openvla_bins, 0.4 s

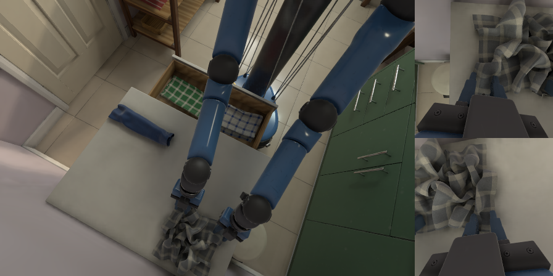R -88 246 673, -27 70 67, -91 -40 5, 26. L 49 332 660, -38 63 68, -79 -60 12, 32. Base. Camera 1521, 8 -30 -95

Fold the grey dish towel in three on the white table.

128 128 128 129 127 128 63 128 128 128 128 128 128 75 128 128 128
